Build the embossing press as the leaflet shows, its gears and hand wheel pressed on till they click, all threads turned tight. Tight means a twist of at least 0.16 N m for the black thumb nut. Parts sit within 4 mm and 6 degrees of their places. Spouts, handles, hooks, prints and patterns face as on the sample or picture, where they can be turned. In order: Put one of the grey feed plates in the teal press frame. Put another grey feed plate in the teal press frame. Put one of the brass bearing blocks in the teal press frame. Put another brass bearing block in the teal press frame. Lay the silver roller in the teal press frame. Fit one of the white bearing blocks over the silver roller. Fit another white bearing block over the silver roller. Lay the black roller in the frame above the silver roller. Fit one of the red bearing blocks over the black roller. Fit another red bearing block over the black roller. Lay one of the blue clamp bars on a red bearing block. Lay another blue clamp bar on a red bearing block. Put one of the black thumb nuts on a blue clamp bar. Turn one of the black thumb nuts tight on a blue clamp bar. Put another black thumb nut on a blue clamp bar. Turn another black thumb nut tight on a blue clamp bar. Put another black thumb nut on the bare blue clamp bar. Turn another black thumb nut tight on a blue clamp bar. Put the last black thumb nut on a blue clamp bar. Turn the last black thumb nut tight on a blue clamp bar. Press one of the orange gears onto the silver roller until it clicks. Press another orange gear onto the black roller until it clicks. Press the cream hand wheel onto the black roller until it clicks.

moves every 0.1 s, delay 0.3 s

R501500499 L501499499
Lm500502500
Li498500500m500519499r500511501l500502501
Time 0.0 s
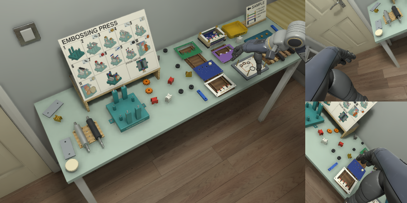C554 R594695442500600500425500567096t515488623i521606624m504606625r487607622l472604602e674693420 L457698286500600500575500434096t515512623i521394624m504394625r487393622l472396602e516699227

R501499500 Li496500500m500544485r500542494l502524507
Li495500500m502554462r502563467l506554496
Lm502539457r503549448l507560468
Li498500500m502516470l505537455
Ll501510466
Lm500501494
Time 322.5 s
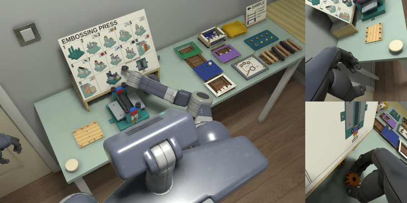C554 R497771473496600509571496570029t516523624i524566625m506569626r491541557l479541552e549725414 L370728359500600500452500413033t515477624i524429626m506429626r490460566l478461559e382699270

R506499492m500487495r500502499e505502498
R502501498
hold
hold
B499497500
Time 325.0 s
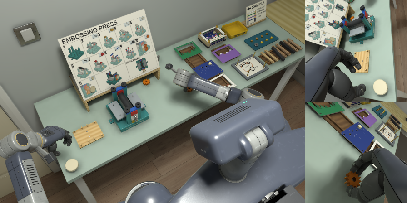C554 R548768471496600509571497570029t515523624i524565625m506569625r490543556l478541551e603726419 L415728367500600500451500413033t515477624i524429626m506429626r490460566l478461559e427699278

R500498498499497499500
R499497497497494498500
R496495494495488497500
R493493492493482495500
R490491490492477493500
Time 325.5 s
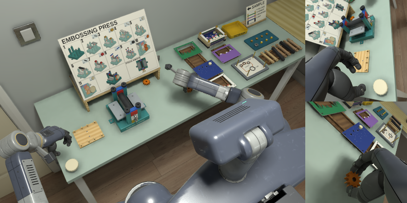C554 R547767471497600507569497572029t515523624i524565625m506569625r490543556l478541551e603726419 L415728367500600500451500413033t515477624i524429626m506429626r490460566l478461559e427699278

R488490487491474491500e500485507
R487490486491472489500e497481509
R487490485492471488500
R487490485494471487500
R487490485496472487500
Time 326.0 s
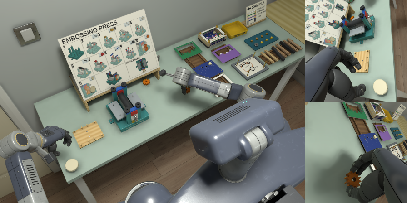C554 R542763465510599494535502594029t515523624i524565625m506569625r490543556l478541551e603721421 L415728367500600500451500413033t515477624i524429626m506429626r490460566l478461559e427699278

R486490484497472487500
R487490484498471486500e491481507
R488490483500471486500
R488491483501472486500
R488493482503472487500
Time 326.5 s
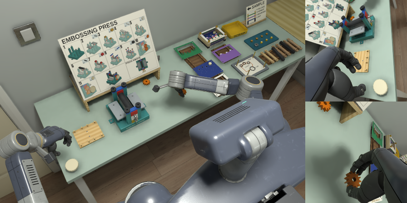C554 R535758457538592498482509598029t515523624i524565625m506569625r490543556l478541551e600713425 L415728367500600500451500413033t515477624i524429626m506429626r490460566l478461559e427699278

R488495481505471487500
R488497481506471487500e492486503
R488499481507472488500e492485503
R489500480508472490500e495487502
R489501480510472491500
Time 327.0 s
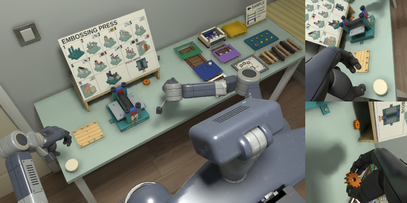C554 R529753449554578530436515576029t515523624i524565625m506569625r490543556l478541551e596705427 L415728367500600500451500413033t515477624i524429626m506429626r490460566l478461559e427699278

R490501480511472492500
R491501480512472492500
R491501481513472494500e499487501
R491502481513471496500
R492502482513471497500
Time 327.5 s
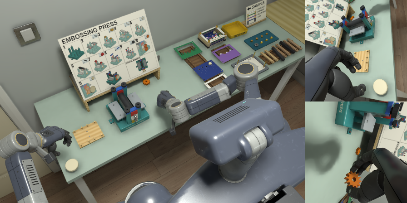C554 R522753440540559570409520536029t515523624i524565625m506569625r490543556l478541551e593698428 L415728367500600500451500413033t515477624i524429626m506429626r490460566l478461559e427699278

R492502483514472498500
R492502483514472500500e509491500
R492501483514472502500e510491499
R491502483513473503500e515498499
R489505481512474504500e521512497 Le500500500
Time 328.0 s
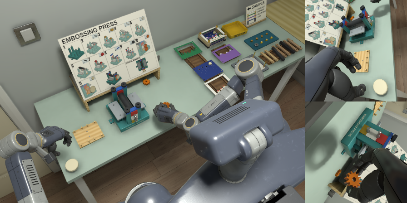C554 R514753430498535594404524489029t515523624i524565625m506569625r490543556l478541551e594693429 L415728367500600500451500413033t515477624i524429626m506429626r490460566l478461559e427699278

R485508476510479504500e516529496
R479512471507484503500e503538496
R472516468504491502500
R468518467502496502500
R468516477
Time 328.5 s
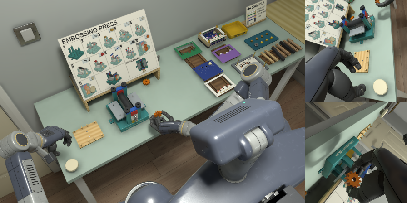C554 R505756419454513588416525452029t515523624i524565625m506569625r490543556l478541551e602697427 L415728367500600500451500413033t515477624i524429626m506429626r490460566l478461559e427699278

R472512491500499500500
R478507505
R484502514e489495501
R490500514
R494500510
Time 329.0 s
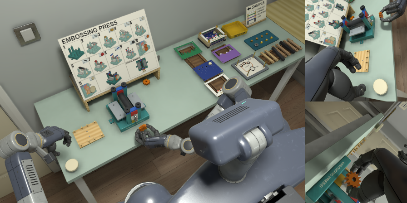C554 R488764408448510585419526448029t515523624i524565625m506569625r490543556l478541551e588715425 L415728367500600500451500413033t515477624i524429626m506429626r490460566l478461559e427699278

R498499505
hold
hold
hold
R501500501502500500500
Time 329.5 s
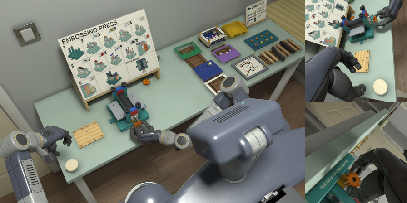C554 R484765413448510585419525447029t515523624i524565625m506569625r490543556l478541551e585713426 L415728367500600500451500413033t515477624i524429626m506429626r490460566l478461559e427699278

R500501503504500499500
R499501504504500499500
R499500505504499499500
R498500506
R498500506
R499499504
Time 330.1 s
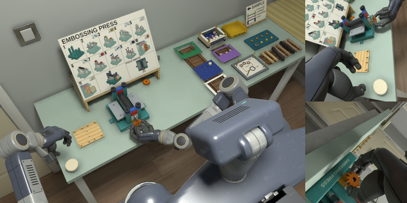C554 R483765415448506585419529448029t515523624i524565625m506569625r490543556l478541551e584713425 L415728367500600500451500413033t515477624i524429626m506429626r490460566l478461559e427699278

R499499503
hold
hold
hold
R500499501t504533489i497486496m500481492
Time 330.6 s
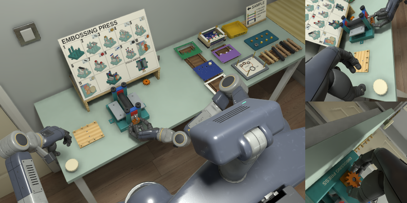C554 R482765417447505585420530448029t515523624i524565625m506569625r490543556l478541551e584712426 L415728367500600500451500413033t515477624i524429626m506429626r490460566l478461559e427699278

R499499504t505540484i496481494m499478490
R498499506t505541483m499477490
R497500508
R496499508
R496499509
hold
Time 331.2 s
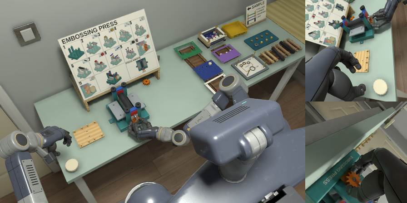C554 R481765418447506585420530448028t516524624i523565625m506568625r490543556l478541551e583712426 L415728367500600500451500413033t515477624i524429626m506429626r490460566l478461559e427699278

hold
R496500511501502501500i498481492m499479491
R495499514501504501500
R495499516501504502500
R494499517502504502500e495499500
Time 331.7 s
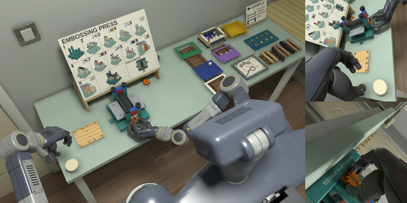C554 R481765419447506585420530448027t517524624i523564625m506568625r490543556l478541551e583712426 L415728366500600500451500413033t515477624i524429626m506429626r490460566l478461559e427699278

R495499518
hold
hold
R497499515
R499499512501501500500
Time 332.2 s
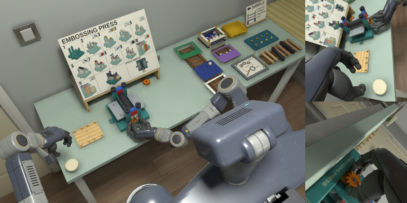C554 R480765419450505587418529451027t517522624i524563624m506566624r490543556l478541551e581713425 L415728366500600500451500413033t515477624i524429626m506429626r490460566l478461559e427699278

R502499506500499500500
R505499500500498499500
R506499496500498499500
R506499494
R506499493500499500500
hold
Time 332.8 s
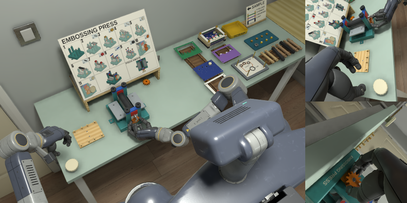C554 R481765419449505586419530450027t517523624i524564624m506567625r490543556l478541551e583713426 L415728367500600500451500413033t515477624i524429626m506429626r490460566l478461559e427699278

R503500496
hold
hold
R500500501t501522494i499490497m500489496
R498500505t500501500i500499500m500499500
Rt500499500i500502500m500501500
